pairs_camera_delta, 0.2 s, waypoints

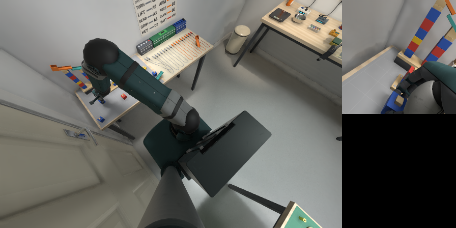R -506 -97 827, -17 51 84, -73 -64 24, 25, tips 15 28 124, 21 67 125, 4 67 125. Base. Camera 1583, 0 -36 -93

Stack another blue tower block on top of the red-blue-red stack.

position x=-6 y=-53 z=-27 rotation rx=+1.5 ry=+0.6 rz=+0.8 grip=-15 thumb thumb_x=+1 thumb_y=+17 thumb_z=-5 index index_x=+0 index_y=-12 index_z=-3 middle middle_x=+0 middle_y=-7 middle_z=-2 | base forward=+0 left=+0 turn_left=+0.0
